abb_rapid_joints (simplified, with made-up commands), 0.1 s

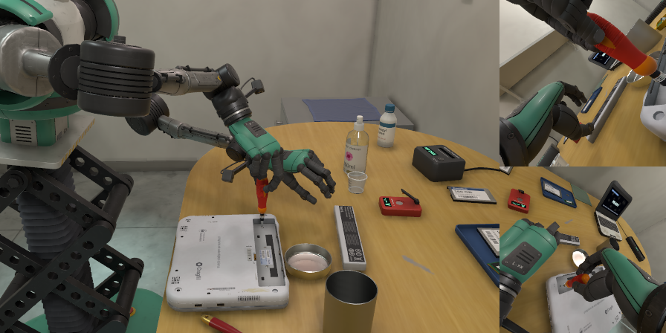R joints 101 43 -108 115 53 -92 116, 490 -168 130, -2 -1 -100, 76 -65 -1, 14, tips 20 31 124, 24 60 125, 6 62 124, -10 43 56, -22 42 51. L joints 32 2 -42 76 -6 -12 8, 618 -116 70, 68 -27 -69, -45 59 -67, 44, tips 15 -17 124, 23 -76 125, 6 -76 125, -10 -40 66, -22 -39 59. Torso joints 239. Camera 439 -1012 574, 2 90 -43, 100 -3 0
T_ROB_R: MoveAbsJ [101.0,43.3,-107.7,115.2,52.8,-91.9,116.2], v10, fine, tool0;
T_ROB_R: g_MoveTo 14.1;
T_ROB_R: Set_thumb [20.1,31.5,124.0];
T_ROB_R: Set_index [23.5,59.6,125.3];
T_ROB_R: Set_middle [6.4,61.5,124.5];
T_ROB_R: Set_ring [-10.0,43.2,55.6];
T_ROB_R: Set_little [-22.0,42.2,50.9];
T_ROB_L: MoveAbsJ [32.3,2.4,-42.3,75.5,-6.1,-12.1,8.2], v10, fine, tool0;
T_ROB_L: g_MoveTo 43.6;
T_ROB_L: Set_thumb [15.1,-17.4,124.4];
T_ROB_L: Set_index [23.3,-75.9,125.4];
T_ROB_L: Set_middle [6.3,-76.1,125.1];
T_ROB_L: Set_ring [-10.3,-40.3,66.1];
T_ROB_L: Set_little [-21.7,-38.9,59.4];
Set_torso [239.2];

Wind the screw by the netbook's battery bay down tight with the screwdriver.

T_ROB_R: MoveAbsJ [102.9,53.0,-110.1,121.5,46.6,-74.3,92.9], v400, fine, tool0;
T_ROB_R: g_MoveTo 0.5;
T_ROB_R: Set_thumb [18.2,57.6,112.9];
T_ROB_R: Set_index [21.5,48.8,121.4];
T_ROB_R: Set_middle [5.6,46.4,116.4];
T_ROB_R: Set_ring [-10.1,43.4,55.4];
T_ROB_R: Set_little [-21.6,42.2,51.0];
T_ROB_L: MoveAbsJ [32.2,2.3,-42.3,75.4,-6.2,-12.1,8.2], v10, fine, tool0;
T_ROB_L: g_MoveTo 44.0;
T_ROB_L: Set_thumb [15.4,-17.0,124.3];
T_ROB_L: Set_index [23.3,-75.6,125.3];
T_ROB_L: Set_little [-21.5,-38.9,59.5];
